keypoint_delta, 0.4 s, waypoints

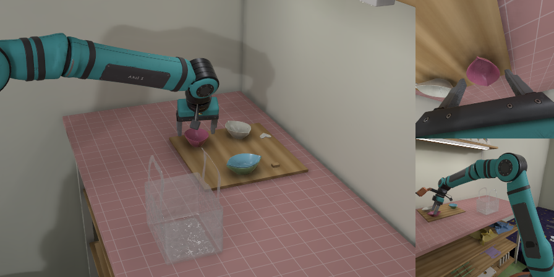R -37 735 1522, -7 89 45, -99 0 -15, 87. Camera 790, 0 45 89, 100 0 0

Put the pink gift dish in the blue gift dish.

R500507500
